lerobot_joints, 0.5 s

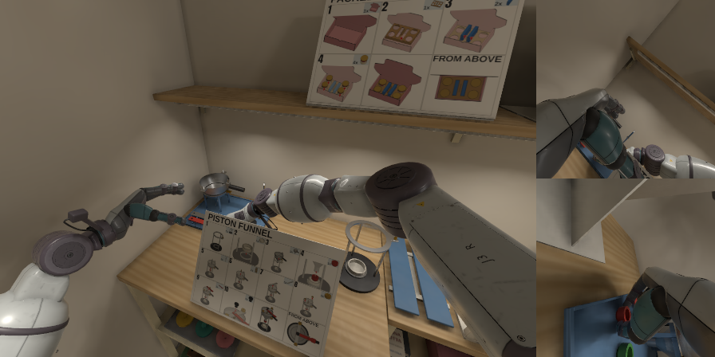R joints 96 5 -123 61 -12 22 54, 786 228 32, 49 29 -82, -43 90 5, 14, tips 21 34 153, 24 83 155, 9 54 83. L joints 3 36 19 127 67 -43 58, 589 315 318, 45 -86 -24, -89 -44 -10, 119, tips 21 14 152, 30 -130 154, 6 -130 154. Torso joints 553. Base. Camera 139 9 696, 85 9 -52, 10 -99 0
{"right_j1.pos": 95.8, "right_j2.pos": 4.6, "right_j3.pos": -123.4, "right_j4.pos": 61.4, "right_j5.pos": -12.1, "right_j6.pos": 22.1, "right_j7.pos": 53.6, "right_grip.pos": 12, "right_thumb_x.pos": 21.3, "right_thumb_y.pos": 33.9, "right_thumb_z.pos": 152.7, "right_index_x.pos": 23.8, "right_index_y.pos": 82.5, "right_index_z.pos": 154.6, "right_middle_x.pos": 8.7, "right_middle_y.pos": 54.0, "right_middle_z.pos": 82.6, "left_j1.pos": 2.9, "left_j2.pos": 35.8, "left_j3.pos": 19.1, "left_j4.pos": 127.4, "left_j5.pos": 67.0, "left_j6.pos": -42.9, "left_j7.pos": 58.1, "left_grip.pos": 100, "left_thumb_x.pos": 21.4, "left_thumb_y.pos": 13.5, "left_thumb_z.pos": 151.9, "left_index_x.pos": 29.9, "left_index_y.pos": -129.6, "left_index_z.pos": 153.6, "left_middle_x.pos": 5.8, "left_middle_y.pos": -130.1, "left_middle_z.pos": 154.5, "t1.pos": 552.9, "forward.pos": 0.0, "left.pos": 0.0, "turn_left.pos": 0.0}

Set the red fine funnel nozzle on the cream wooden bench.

{"right_j1.pos": 100.4, "right_j2.pos": 9.8, "right_j3.pos": -124.4, "right_j4.pos": 70.8, "right_j5.pos": -11.9, "right_j6.pos": 18.3, "right_j7.pos": 55.6, "right_grip.pos": 0, "right_thumb_x.pos": 23.1, "right_thumb_y.pos": 48.8, "right_thumb_z.pos": 149.0, "right_index_x.pos": 24.8, "right_index_y.pos": 67.5, "right_index_z.pos": 150.6, "right_middle_x.pos": 8.7, "right_middle_y.pos": 55.0, "right_middle_z.pos": 79.5, "left_j1.pos": 3.0, "left_j2.pos": 35.7, "left_j3.pos": 19.0, "left_j4.pos": 127.6, "left_j5.pos": 66.7, "left_j6.pos": -43.0, "left_j7.pos": 58.2, "left_grip.pos": 100, "left_thumb_x.pos": 21.3, "left_thumb_y.pos": 13.5, "left_thumb_z.pos": 151.9, "left_index_x.pos": 29.9, "left_index_y.pos": -129.5, "left_index_z.pos": 153.6, "left_middle_x.pos": 5.8, "left_middle_y.pos": -130.1, "left_middle_z.pos": 154.5, "t1.pos": 552.9, "forward.pos": 0.0, "left.pos": -0.1, "turn_left.pos": 0.0}
